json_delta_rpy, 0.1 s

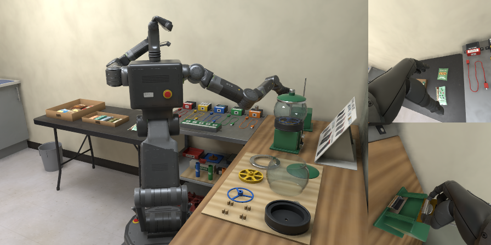R 207 -877 158, -29 -54 -79, 88 -47 -1, 22, tips 16 21 124, 18 72 126, 6 46 63, -10 43 56, -22 41 51. L 501 -7 383, 0 0 -100, -100 0 0, 96, tips 15 12 123, 21 -106 124, 4 -106 125, -13 -107 122, -28 -104 102. Base. Camera -1644 -35 718, 94 -7 -33, -8 -100 -2

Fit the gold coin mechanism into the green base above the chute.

{"right": {"position": {"x": -0.5, "y": 0.1, "z": -1.9}, "grip": 0.08}}
